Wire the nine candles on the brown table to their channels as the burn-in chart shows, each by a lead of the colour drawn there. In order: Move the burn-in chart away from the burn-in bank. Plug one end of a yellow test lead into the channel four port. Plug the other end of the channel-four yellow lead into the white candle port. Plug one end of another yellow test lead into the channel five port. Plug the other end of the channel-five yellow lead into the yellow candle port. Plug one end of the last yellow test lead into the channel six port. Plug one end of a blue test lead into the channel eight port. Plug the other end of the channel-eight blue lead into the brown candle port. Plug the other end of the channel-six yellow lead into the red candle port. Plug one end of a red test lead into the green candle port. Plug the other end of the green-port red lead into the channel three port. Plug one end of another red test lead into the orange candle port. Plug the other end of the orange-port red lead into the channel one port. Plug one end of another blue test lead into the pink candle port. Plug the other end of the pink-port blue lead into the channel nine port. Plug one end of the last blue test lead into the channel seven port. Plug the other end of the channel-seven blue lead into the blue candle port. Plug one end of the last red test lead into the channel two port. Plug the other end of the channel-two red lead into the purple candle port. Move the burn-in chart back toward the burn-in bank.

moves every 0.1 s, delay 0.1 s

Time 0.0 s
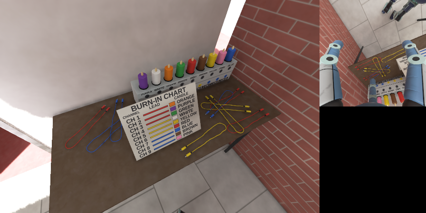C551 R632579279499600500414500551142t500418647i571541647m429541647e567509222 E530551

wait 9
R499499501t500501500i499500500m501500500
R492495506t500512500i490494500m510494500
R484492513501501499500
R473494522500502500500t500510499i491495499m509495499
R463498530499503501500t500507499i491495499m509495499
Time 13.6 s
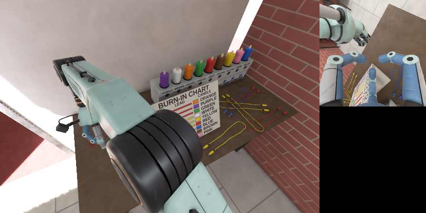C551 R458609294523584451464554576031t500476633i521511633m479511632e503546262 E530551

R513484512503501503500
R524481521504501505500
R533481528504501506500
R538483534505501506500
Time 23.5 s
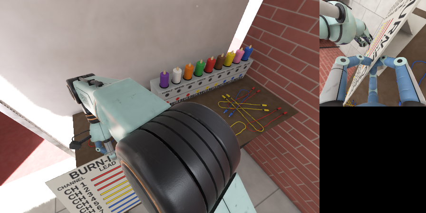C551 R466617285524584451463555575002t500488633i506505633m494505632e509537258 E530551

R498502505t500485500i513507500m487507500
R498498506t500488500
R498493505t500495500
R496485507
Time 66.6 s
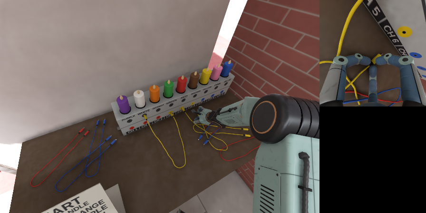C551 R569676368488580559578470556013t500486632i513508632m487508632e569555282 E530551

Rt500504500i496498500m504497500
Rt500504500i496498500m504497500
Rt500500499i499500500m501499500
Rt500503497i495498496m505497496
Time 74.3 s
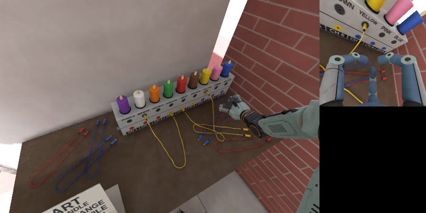C551 R601642365493548588598487515024t500480633i517510633m482510632e583540266 E530551

R509507491503522497500
R509507491501522495500
R508507491500522494500
R508508492498522493500
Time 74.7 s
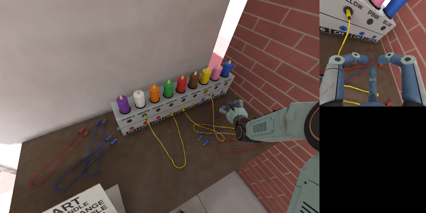C551 R606644361523544587597482483024t500480633i517510633m482510632e578540268 E530551

R508508493497523493500
R507507493496523493500
R507508493494524494500
R508508494493524495500
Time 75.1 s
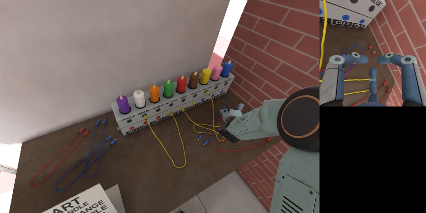C551 R610648356554544571584471454024t500480633i517510633m482510632e571542272 E530551

R508508494493524497500
R508509494493525500500
R508509495493526503500
R508509496493526507500
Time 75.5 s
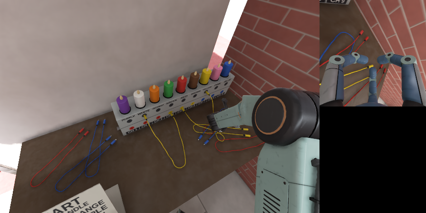C551 R615652352576549542562462431024t500480633i517510633m482510632e564547278 E530551

R508508496494526510500
R509508496496524512500
R510509495497523515500
R510509495498520517500
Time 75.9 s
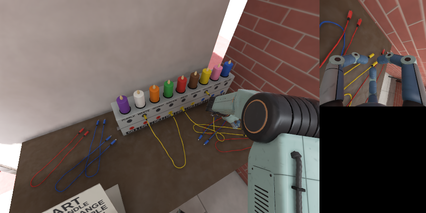C551 R619656349577563509539464416024t500480633i517510633m482510632e564554282 E530551

R509509496499517516500
R509510496499513513500
R509510497500508509500
R507508497500505505500
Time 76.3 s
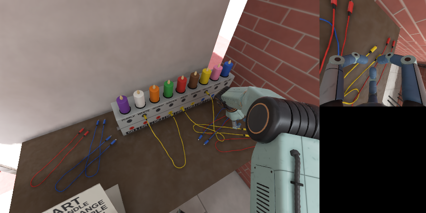C551 R622661347562578491526469409024t500480633i517510633m482510632e569559284 E530551

R503503499500502502500
hold
R500500500
hold
hold
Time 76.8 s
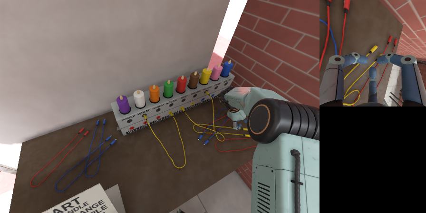C551 R624662346559580490525470408024t500480633i517510633m482510632e572561284 E530551

R505508498500499500500
R510516497500498500500
R514522496500497500500
R515524496500496500500
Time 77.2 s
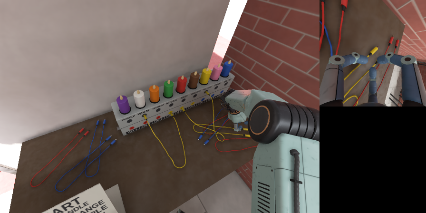C551 R626667346560580491526470408024t500480633i517510633m482510632e573563284 E530551

R514522496500496500500
R511518497
R508512499
R506509499500499500500
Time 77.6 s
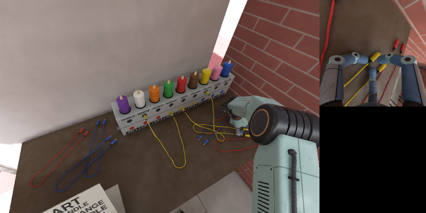C551 R632675344560580493530470410024t500480633i517510633m482510632e576568285 E530551

Rm500499500
hold
Rm500499501
hold
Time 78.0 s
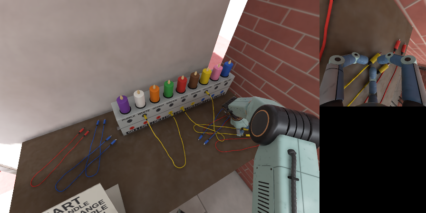C551 R633676344560580494531470410024t500480632i517510633m483511632e577569286 E530551

hold
Rt500505500i495497500m504497500
hold
Rt500505500i495497500m504497500
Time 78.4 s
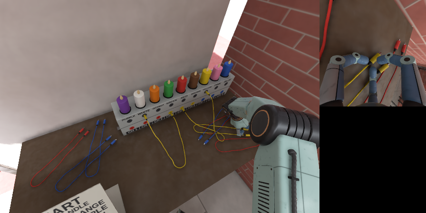C551 R633676344559580494531470410022t500481632i516509633m484510633e578569286 E530551

R502503500t500504501i495497500m504497500
Ri495497500m504496500
Rt500504500i495497500m504496500
Rt500500499i499500500m504496500
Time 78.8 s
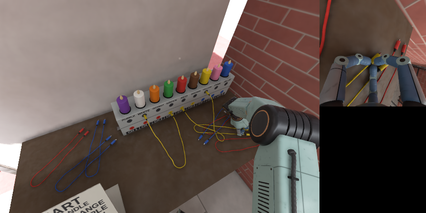C551 R633676344560580493531470410009t500487633i510506633m489508633e578569286 E530551

Rt500500499i500500499m504496500
Rt500505497i494496496m505496496
hold
hold
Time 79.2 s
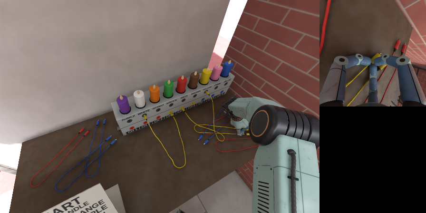C551 R633676344560580493531470410007t500487633i509505632m491507634e578569286 E530551

R501499500
R501495500
R501491500i496498498
R500488500t500505497i496498498m505495496
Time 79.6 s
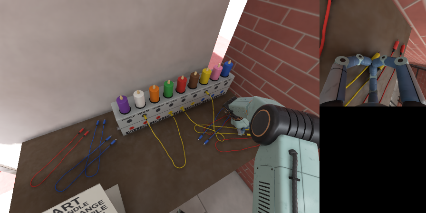C551 R633675344560580494531470410004t500488633i506503631m492507633e577568285 E530551

R500484500t500505497i496498498m505495496
R500482500m506495495
R500483500t500506496i495498497m507494494
R500486500t500507496i495497496m508493494
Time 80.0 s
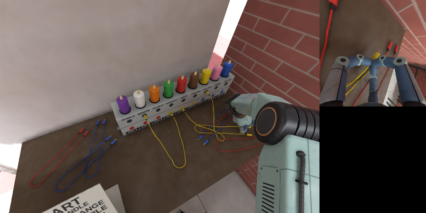C551 R633668344560580494531470410001t500489633i505502630m492507632e577564284 E530551

R500492500t500507495i494497496m509493493
Rt500508495i493497495
Rt500509494i493496494m510492491
Ri492496494m511491491
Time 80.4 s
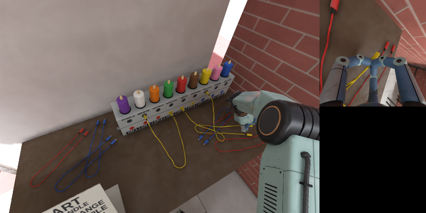C551 R633665344560580494531470410001t500489633i504502630m492507633e577561283 E530551

R500499500t500510493i491495493m511491490
R499489500501500500500
R498478500502499499500t500511492i490495492m513490489
R494465501503495495500
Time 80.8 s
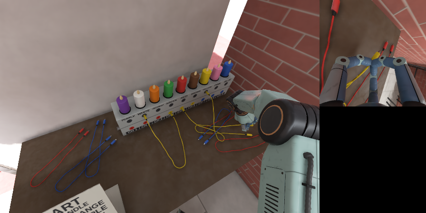C551 R633662344560580495531471410001t500489633i504502630m492507633e576560282 E530551

R490458503503491491500i489494491m514489488
R484461504502486487500t500512491i489494490m514489487
R480470505501481485500i488494489m515488486
R478479506501478485500t500513490
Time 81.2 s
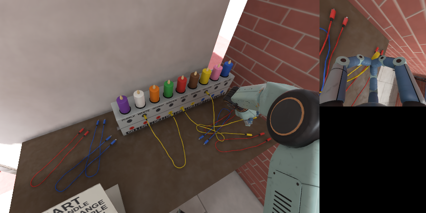C551 R628646346571570509541468415001t500489633i504502630m493507633e571547276 E530551

R478485506502476486500
R478490506502475489500
R476493506502474492500
R476496507503474494500t500514489i486493488m516487484
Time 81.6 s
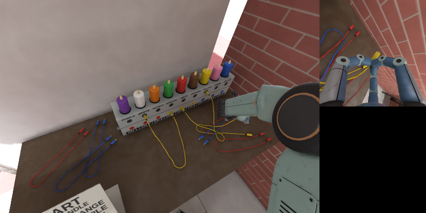C551 R618639349574556538563461433001t500489633i504502630m493507633e565539271 E530551

R476498508503474496500t500516488i485492486m517486482
R475500508503473499500t500516487i484492485m518486481
R475502508502473500500t500517487i483491484m519486481
R475504508502474502500t500517486i482490483m520485480
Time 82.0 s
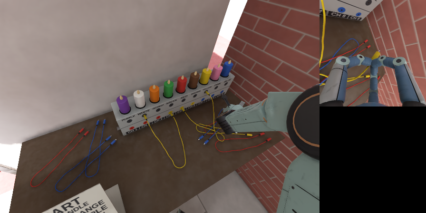C551 R607638353556550566583460460000t500490633i504502630m494508632e565534266 E530551

R475506509501475503500t500517487i482490482
R475507510499475503500
R475508511498475504500i480491482
R474510511497475503500
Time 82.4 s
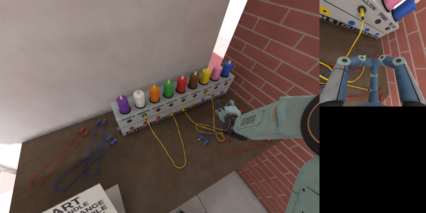C551 R594641357526552581593464493000t500493631i505501631m496506631e569533265 E530551

R474512512496475502500
R474514514495475500500
R474517515494475499500t500513490i482492483m516487483
R473521517493475496500t500509493i486495488m511489488
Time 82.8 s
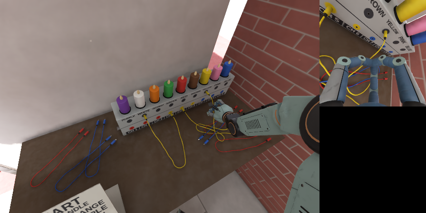C551 R581647363495558581589466529000t500493631i505501631m496506631e572536267 E530551

R472525519493475494500t500505496i491498493m506492493
R474529520494479494500t500501499i497501498m500495497
R477530520496484495500t500498500i499503500m497497499
R483526518498490497500i499503500
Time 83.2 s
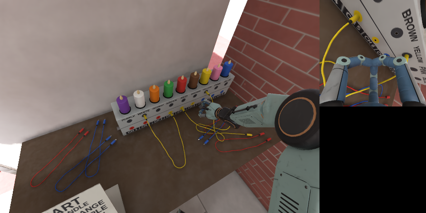C551 R569659370475567570572464559000t500491632i506502631m494505631e573546274 E530551

R490519513499495499500
R495510507t500500501i500502502m499500501
Rt500501501m500499501
Rt500502501i499501501m501499501
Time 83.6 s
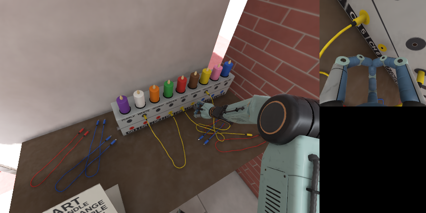C551 R565666375472568567567464565002t500490632i506505632m491504632e572554280 E530551

Rt500503500m502499500
Rt500494500i507505500m494504500
R502491499t500487500i512508500m489507500
R504480497t500489500i511506500m490506500
R511470492m495504500
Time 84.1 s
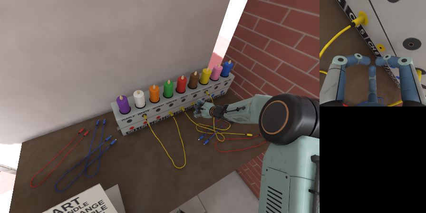C551 R566663375472568567567464565018t500482633i513511633m485508633e572553280 E530551

R519465486500501500500i503500500
R529466481499503500500i501499500
R537471477497505500500i500499500
R544479475496509499500
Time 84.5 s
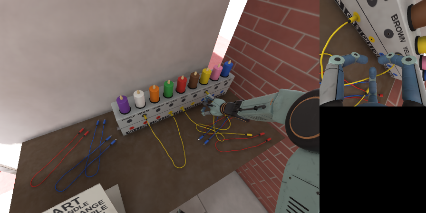C551 R575649368474569568569464563026t500479633i518511633m482510633e574542272 E530551

R547486475495512499500
R548496477494514499500t500501500m501500500
R550505480493515499500i500499500
R549515485493515498500
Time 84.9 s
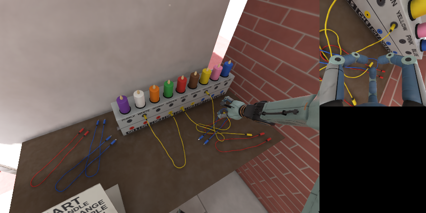C551 R596644358487574566579468552025t500480633i518511633m482510633e579535263 E530551

R546523489494515498500
R538529495495512499500
R529531501497508499500
R517527505498505499500
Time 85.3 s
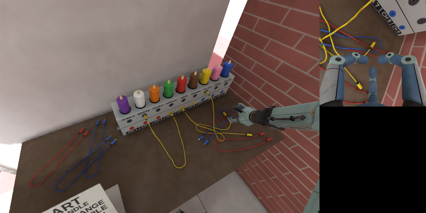C551 R615655354500579561587470539024t500480633i518510633m483510633e585539264 E530551

R509520506
R503510504
hold
R500500501
